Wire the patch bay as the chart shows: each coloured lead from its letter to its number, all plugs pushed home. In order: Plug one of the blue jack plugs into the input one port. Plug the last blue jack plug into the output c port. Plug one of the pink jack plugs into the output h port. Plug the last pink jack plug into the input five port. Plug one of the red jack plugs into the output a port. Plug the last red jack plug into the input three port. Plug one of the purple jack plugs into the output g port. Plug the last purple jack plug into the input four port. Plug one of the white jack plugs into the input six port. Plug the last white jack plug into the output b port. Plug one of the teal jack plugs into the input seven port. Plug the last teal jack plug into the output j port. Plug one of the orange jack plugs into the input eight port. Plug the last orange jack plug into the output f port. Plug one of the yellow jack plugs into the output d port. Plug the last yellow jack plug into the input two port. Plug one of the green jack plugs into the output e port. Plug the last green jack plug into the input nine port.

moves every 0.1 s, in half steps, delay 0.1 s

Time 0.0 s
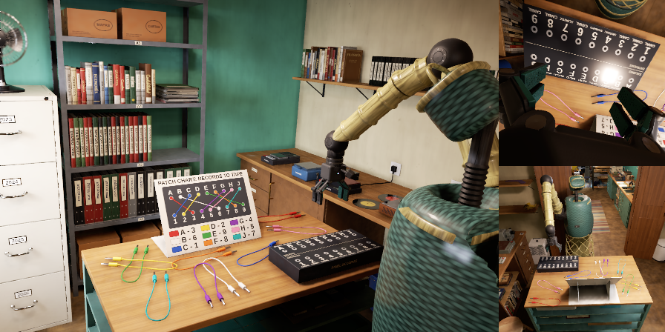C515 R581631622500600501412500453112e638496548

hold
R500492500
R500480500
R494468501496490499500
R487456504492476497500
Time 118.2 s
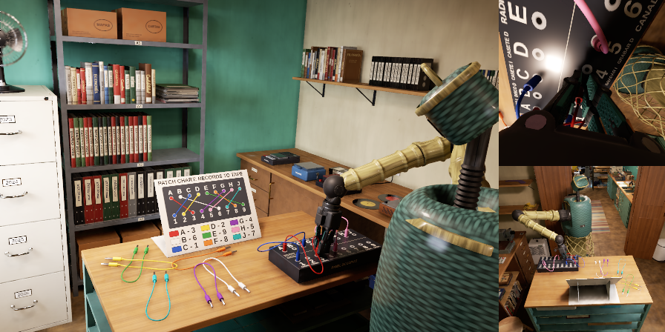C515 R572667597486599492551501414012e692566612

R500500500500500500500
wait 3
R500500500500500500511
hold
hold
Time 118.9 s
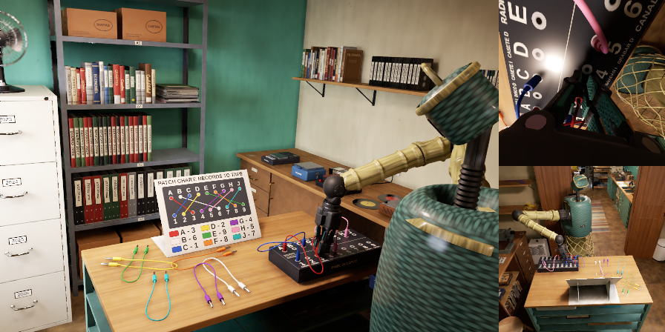C515 R573667597486599492552501414023e692566612

hold
hold
R504490501500500498500
R508480503501500496500
R508460503501502496500
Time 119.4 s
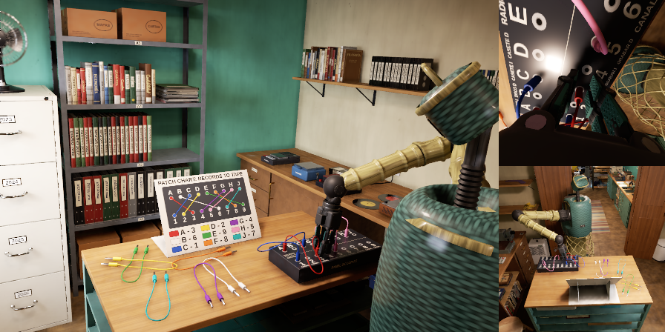C515 R573665597487599493551500414023e693565611

R504438501503504496500
R491418491505510495500e496462485
R473406478506518489500e463436488
R453420466507528483500e423428498
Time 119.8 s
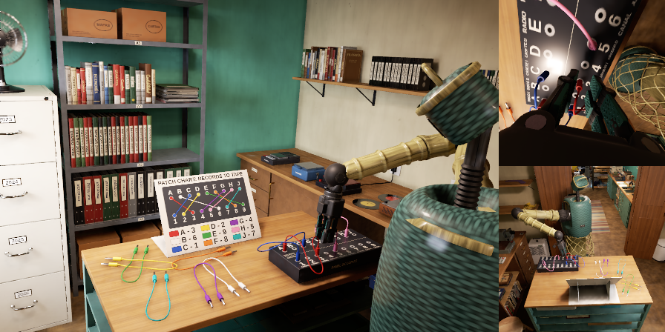C515 R573650596490599496546501411023e692557608

R436442456507534481507e392436505
R431462451505536479500e373444507
R431472451506538477500e363438497
R429478450504540476500e357432482
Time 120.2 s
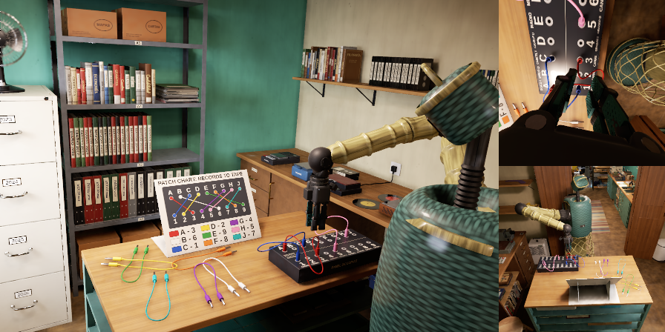C515 R559638587505600501522500402030e665542608

R425484448502542474500e352436473
R423488449500544474500e353450469
R421492451498546473500e359466468
R419492451494548473500e363482468
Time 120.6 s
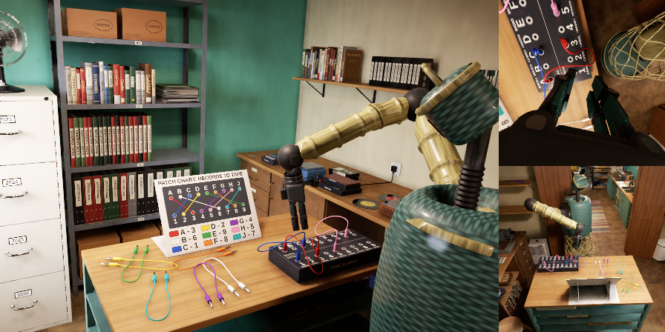C515 R543635575525597498489500401030e633531601

R417496449492548472500e373498470
R417498449490548474500e387510474
R417498451488548476500e398520480
R416498452485548477500e407530485
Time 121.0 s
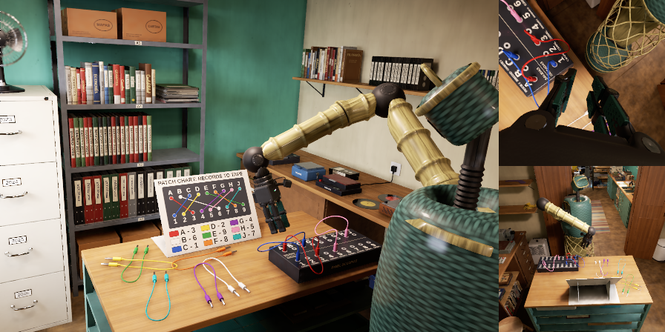C515 R524634564540589479453501412030e606532595

R416504452483546479500e419538489
R414510452481546481500e426546494
R414516454480546483500e433552500
R414530454480544487500e441560503
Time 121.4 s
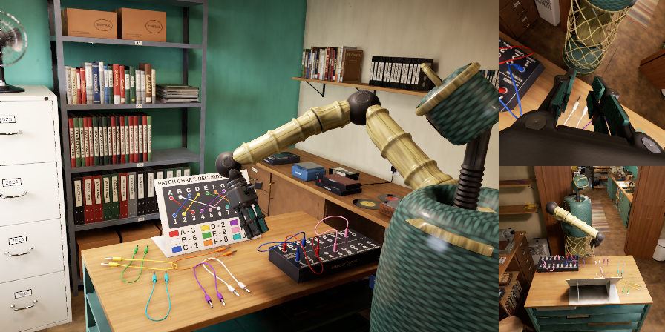C515 R505635552543578454425501433030e588542592

R418550457480540489500e444568505
R429570461483534491500e446574508
R446590471488524496500e454574509
R463602480492516499500e462576510
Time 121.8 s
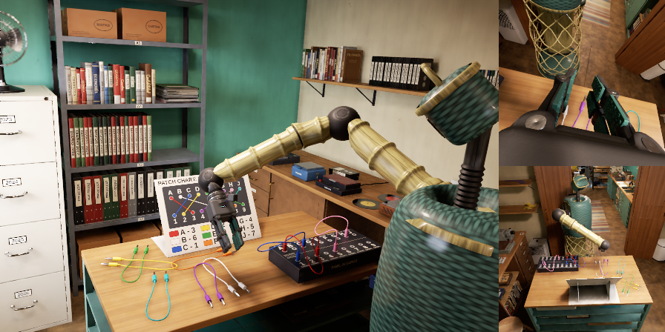C515 R488648543534567434410502456030e575557592

R479602491496510501500
R491594495
R498576500500502502500
R500558500
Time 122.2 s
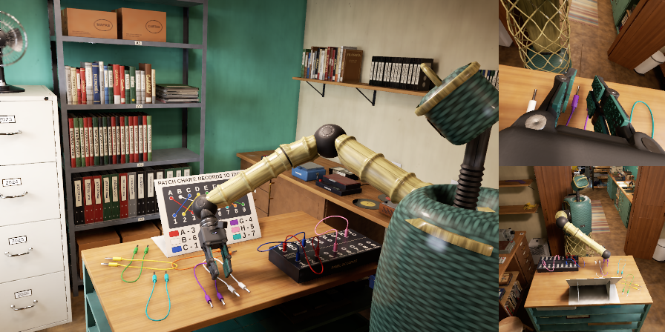C515 R484669540531564430408501461030e569570593

R500538500
R500520500
R502508500
hold
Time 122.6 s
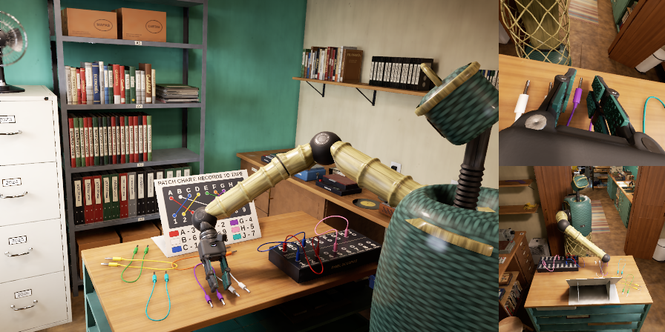C515 R484676540530564429408501461030e567573593

hold
hold
R500502498
R499506496500502500500
R499508496
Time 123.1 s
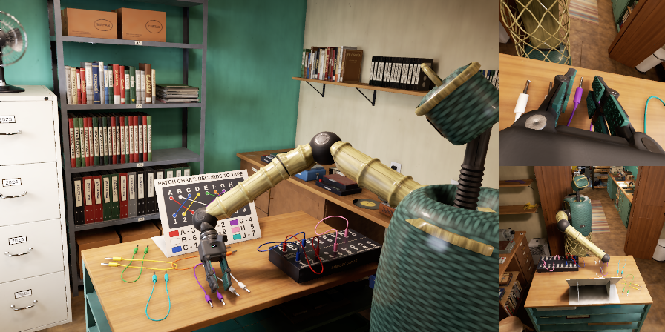C515 R484677540530564429408500461030e567574593

R500510498e501510504
R500510498e505512507
R500510500e500508502
R500510500
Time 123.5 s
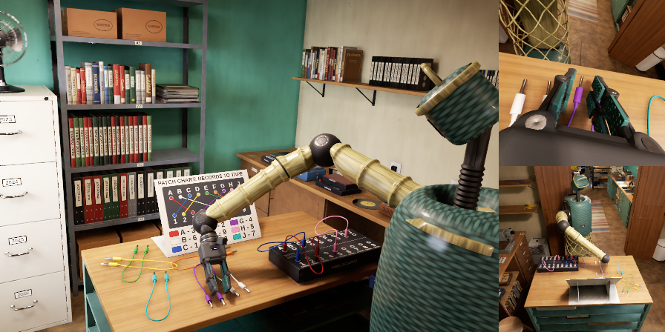C515 R484679540529564429408500462030e567576594

R500510498
R500510498
R500510500
R500512500
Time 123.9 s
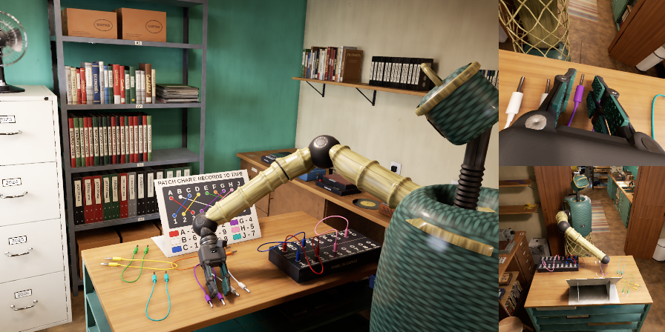C515 R484681540529564429408500462030e566577594

R500500500
hold
hold
hold
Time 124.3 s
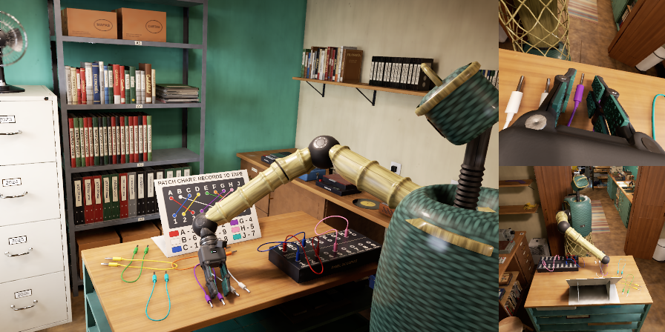C515 R484681540529564429408500462031e567577594

hold
hold
R500500500500500500469
hold
hold
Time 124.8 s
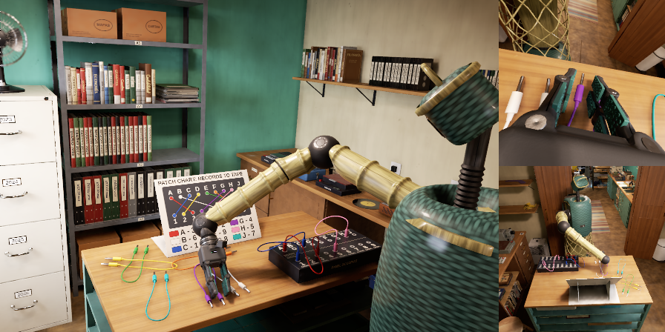C515 R484681540529564429408500462016e567577594

hold
hold
hold
hold
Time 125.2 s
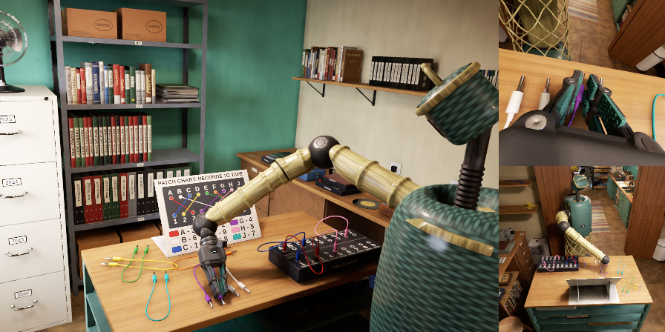C515 R484681540529564429408500462012e567577594

hold
R500488500
R499476504502500502500
R496456510504500503500
R493436517506500503500
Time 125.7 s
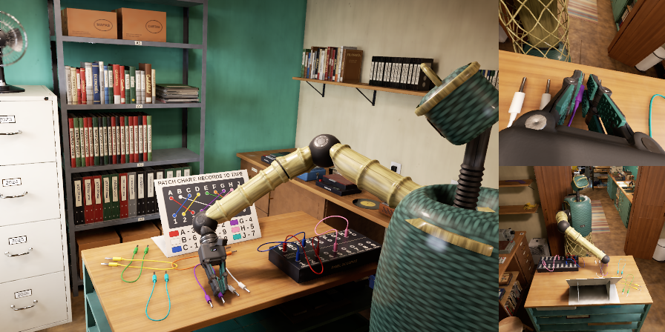C515 R484678541529565430407500462012e568573593

R489418529512500504500e521440493
R488408539515500504500
R485402546519498507500
R484402548523498510500
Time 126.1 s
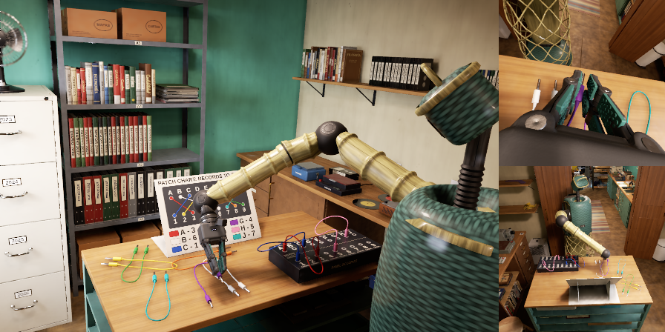C515 R481659548526572436407500462012e573557591

R483404546527500510500e525418471
R483404544527500510500e525424469
R485402542527500510500e524424465
R486400536527500510500e524424461
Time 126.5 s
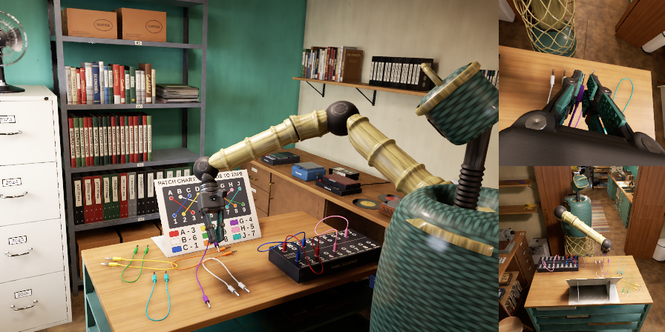C515 R477637558520585451408500462012e579540584

R489394529525498510500e525428459
R492394523525498508500e525432457
R493394519523500508500e525436457
R494394515519500507500e523442459
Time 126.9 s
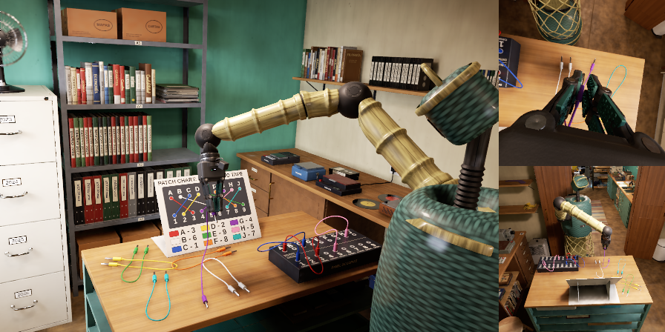C515 R475614565513594469408500461012e584525575

R496398512517500507500e522450461
R497406508515500506500e520456463
R497422504514500504500e515464468
R497432504512500504500
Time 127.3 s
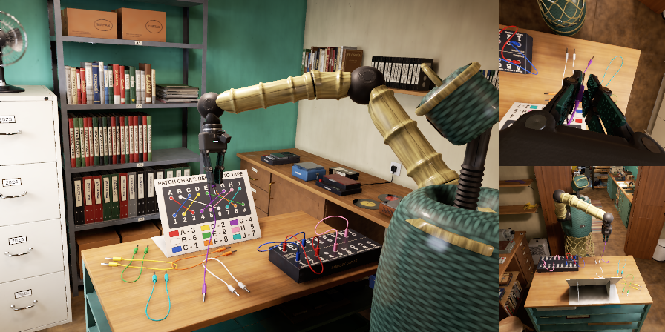C515 R474592567507598481408499462012e589515567

R498444502508500503500
R500452500506500503500
R500452502508500503500
R500450502508500501500
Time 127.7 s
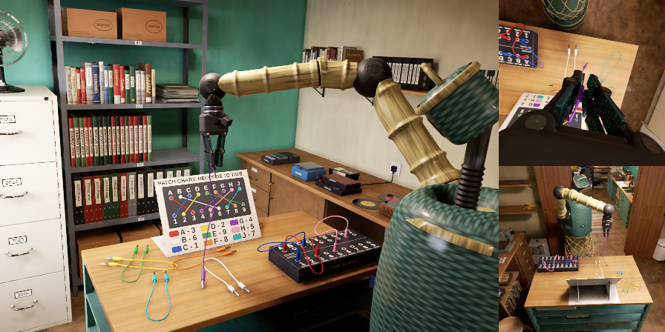C515 R474580568505599487408499462012e591510562

R500442498508500501500e507484481
R498430498510500504500e510482477
R500422500510500504500
R500420498512500504500
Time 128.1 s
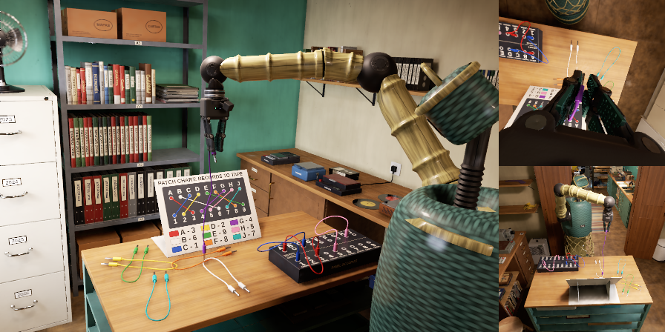C515 R474566568503600493408500462012e592506557

R500430498510500504500
R500444498508500503500
R500462500
R500478500504500501500
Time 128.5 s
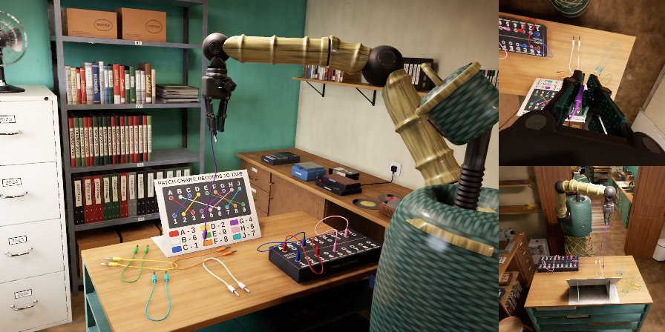C515 R474552568500600499408500462012e593502552

R500490500502500500500
R500496500
hold
hold
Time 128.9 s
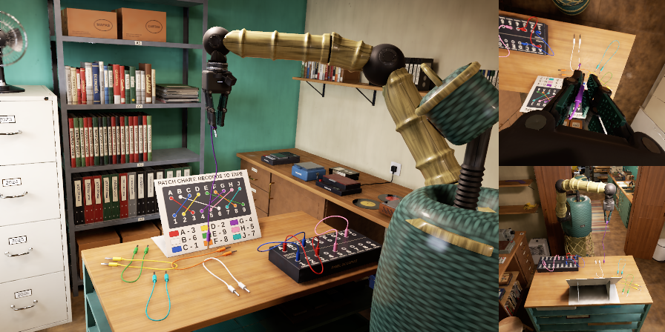C515 R474550568500600500408500462012e593502551

hold
hold
hold
hold
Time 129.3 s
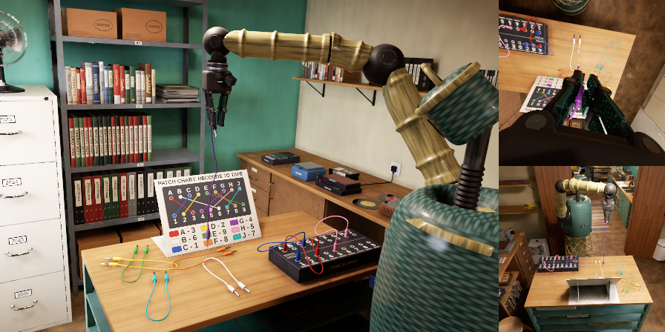C515 R474550568500600500408500462012e593502551

hold
hold
hold
hold
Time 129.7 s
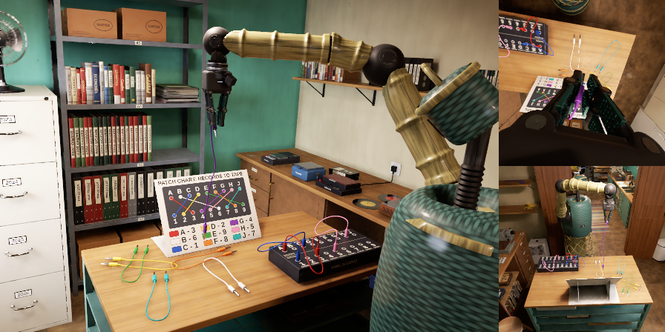C515 R474550568500600500408500462012e593502551

hold
hold
hold
hold
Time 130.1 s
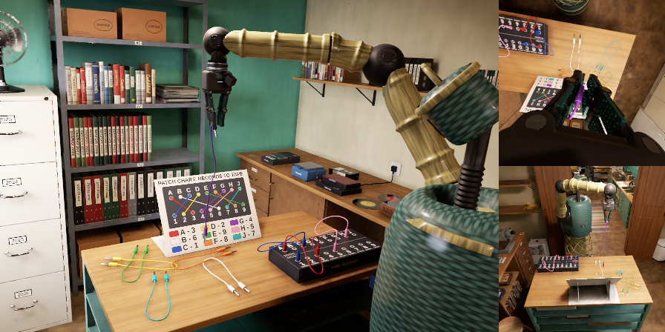C515 R474550568500600500408500462012e593502551

hold
hold
hold
hold
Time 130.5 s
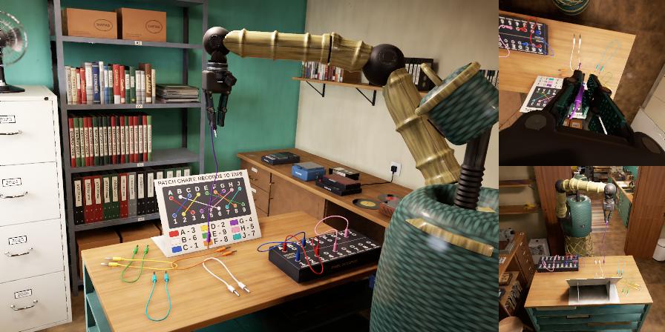C515 R474550568500600500408500462012e593502551

hold
hold
hold
hold
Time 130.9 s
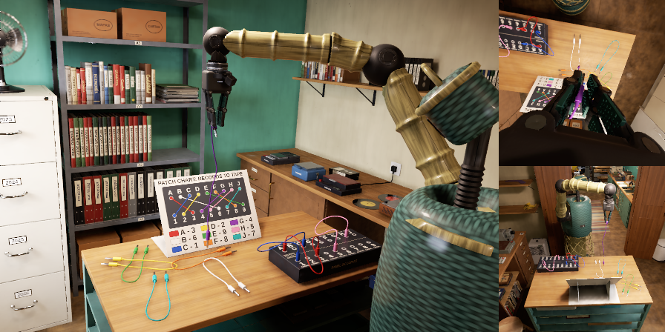C515 R474550568500600500408500462012e593502551

hold
hold
hold
hold
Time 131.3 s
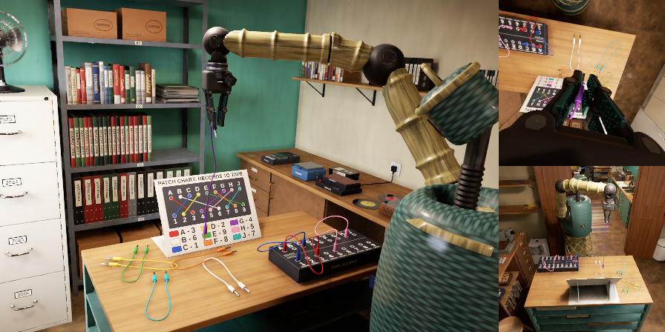C515 R474550568500600500408500462012e593502551

hold
hold
hold
hold
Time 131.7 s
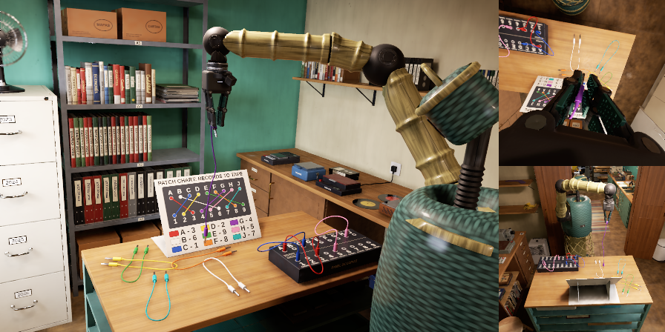C515 R474550568500600500408500462012e593502551

hold
hold
hold
hold
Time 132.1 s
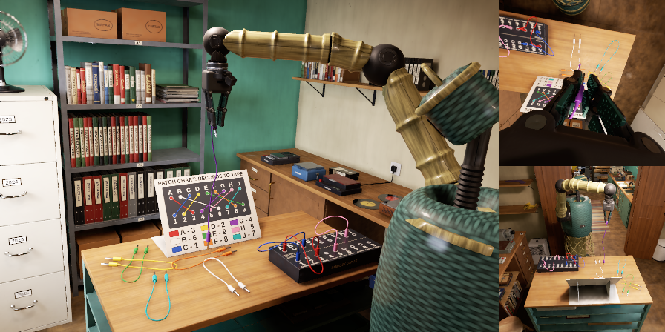C515 R474550568500600500408500462012e593502551

hold
hold
hold
hold
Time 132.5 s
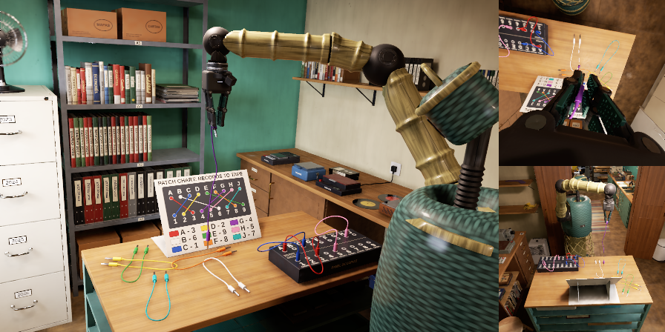C515 R474550568500600500408500462012e593502551

hold
hold
hold
hold
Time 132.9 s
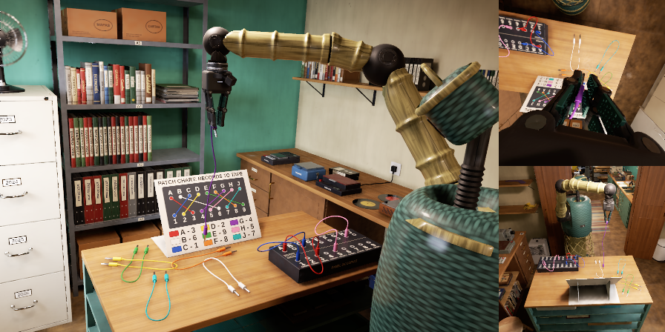C515 R474550568500600500408500462012e593502551

hold
hold
hold
hold
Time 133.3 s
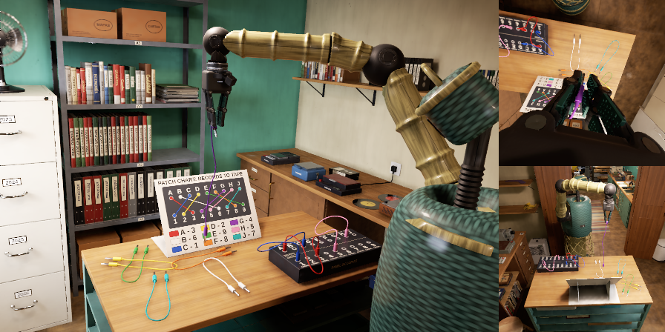C515 R474550568500600500408500462012e593502551

hold
hold
hold
hold
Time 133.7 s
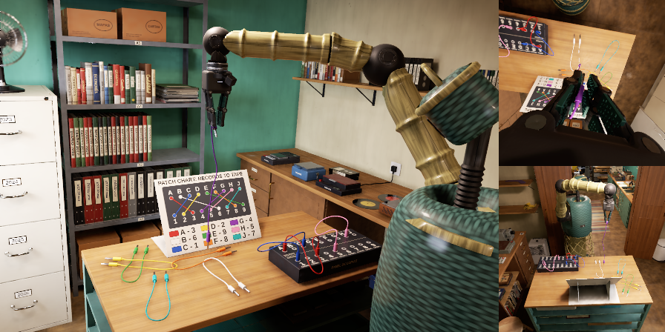C515 R474550568500600500408500462012e593502551

hold
hold
hold
hold
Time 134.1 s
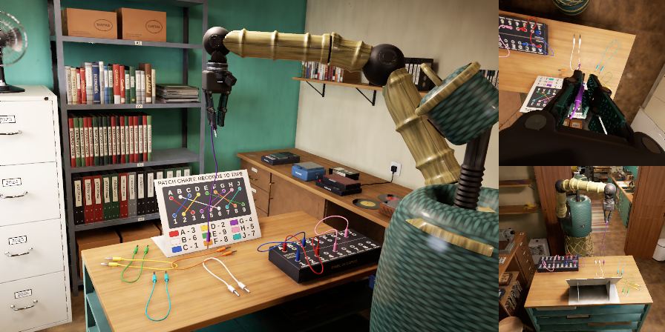C515 R474550568500600500408500462012e593502551

hold
hold
hold
hold
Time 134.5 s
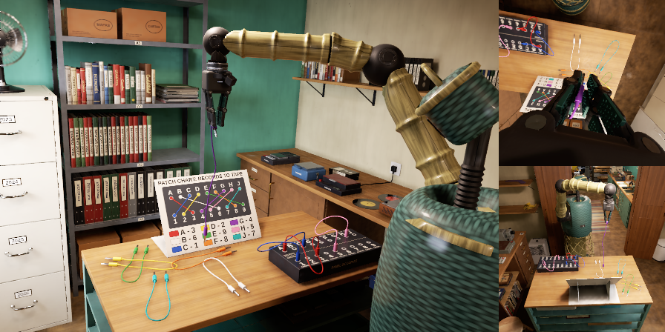C515 R474550568500600500408500462012e593502551

hold
hold
hold
hold
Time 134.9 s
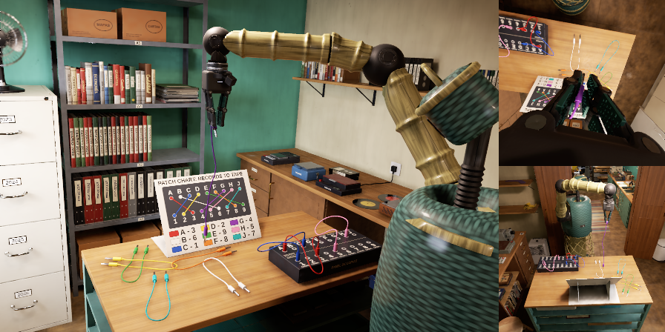C515 R474550568500600500408500462012e593502551

hold
hold
hold
hold
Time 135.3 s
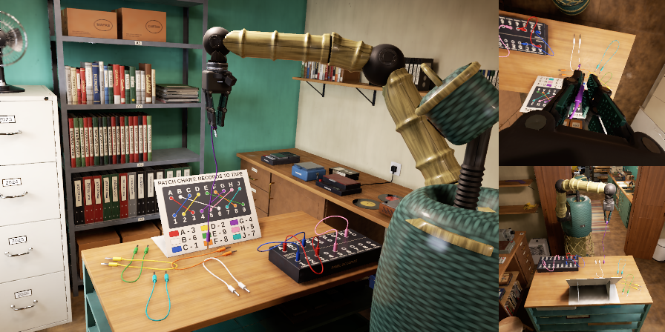C515 R474550568500600500408500462012e593502551

hold
hold
hold
hold
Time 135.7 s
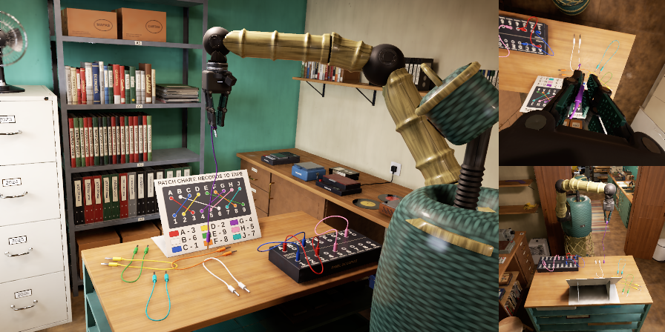C515 R474550568500600500408500462012e593502551

hold
hold
hold
hold
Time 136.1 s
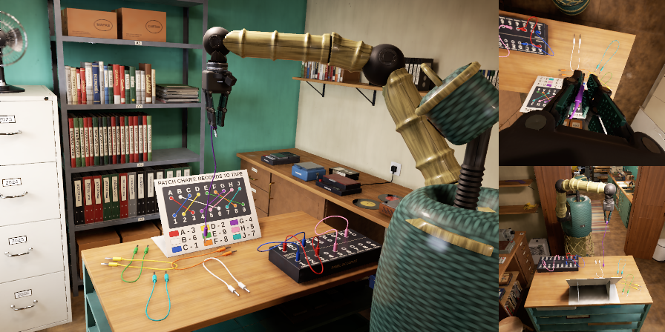C515 R474550568500600500408500462012e593502551

hold
hold
hold
hold
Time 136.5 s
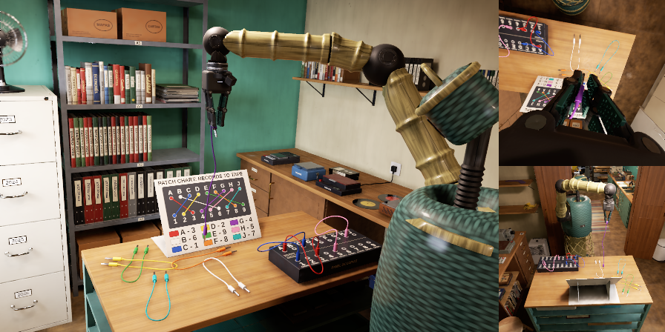C515 R474550568500600500408500462012e593502551

hold
hold
hold
hold
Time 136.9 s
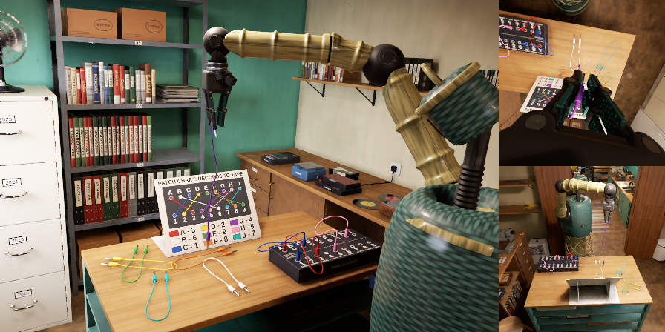C515 R474550568500600500408500462012e593502551

hold
hold
hold
hold
